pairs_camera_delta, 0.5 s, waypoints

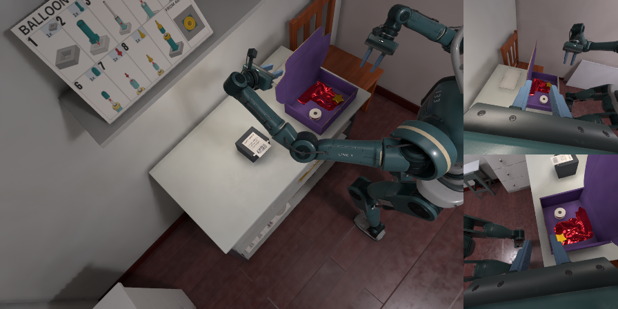R 559 -361 1191, -32 78 54, -70 -58 43, 38. L 156 -305 1046, 70 -39 60, 69 58 -43, 37. Base. Camera 1247, -20 -42 -88

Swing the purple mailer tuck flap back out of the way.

R: position x=+20 y=+45 z=+92 | L: position x=+20 y=+45 z=+93 | base forward=+0 left=+0 turn_left=+0.0
